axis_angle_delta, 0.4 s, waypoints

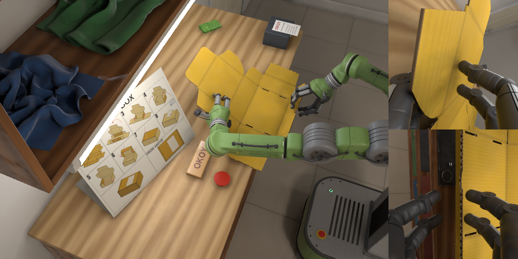R 449 -30 900, 53 35 -77, 82 0 57, 31, tips 19 -23 146, 18 24 146, -18 22 146, -18 -22 146. L 737 93 941, 35 -90 -28, -28 -38 88, 11, tips 18 13 147, 18 -13 147, -18 -14 147, -18 13 147. Base. Camera 472 967 1999, 22 -55 -81, -92 -38 0

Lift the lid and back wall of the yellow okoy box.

right position: -1.6 -2.1 5.5; rotation: -0.54 0.07 0.84 10.5; gripper: 4.0; thumb: 0.0 -0.4 0.0; index: 0.0 0.4 0.0; middle: 0.0 0.6 0.0; ring: 0.0 -0.5 0.0
left position: 0.0 0.0 0.0; gripper: 1.1; thumb: 0.0 0.0 0.1; index: 0.0 0.0 0.0; middle: 0.0 0.2 0.0; ring: 0.0 0.0 0.0
base: 0.0 0.0 0.0
